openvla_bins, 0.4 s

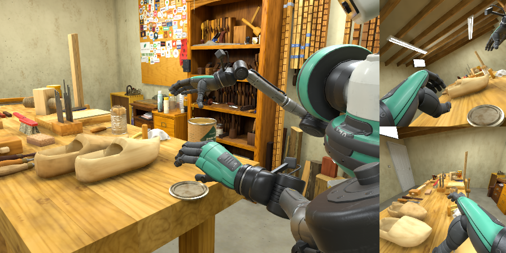R -24 -90 996, -63 77 -12, -62 -40 67, 96, tips 15 -37 106, 21 130 107, 4 130 108, -13 131 105, -31 125 83. L 9 92 645, -58 35 74, 52 86 0, 36, tips 15 -21 125, 21 -72 125, 4 -72 125, -12 -73 122, -27 -75 109. Camera 355, 0 -97 -24

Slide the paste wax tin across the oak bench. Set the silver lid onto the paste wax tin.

172 157 159 93 149 166 255 128 128 128 128 128 128 128 128 128 128 128 128 128 128 128 146 165 136 154 142 175 95 128 128 128 128 128 128 128 128 128 128 128 128 128 128 128
